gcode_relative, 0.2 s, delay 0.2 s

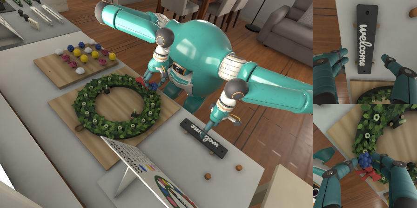R 366 11 882, 0 0 -100, 88 -48 0, 31, tips 0 -25 145, 12 23 147, -12 24 146. L 339 319 844, -1 0 -100, 100 2 -1, 80, tips 0 49 146, 12 -48 147, -12 -48 147. Base. Camera 855 368 1413, -57 -37 -74, -68 71 16

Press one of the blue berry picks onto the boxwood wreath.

T1 G91 G1 X0.0 Y0.1 Z-13.1 A0.0 B0.0 C0.0 S16.5
T2 G91 G1 X0.0 Y0.0 Z0.0 A0.0 B0.0 C0.0 S80.0
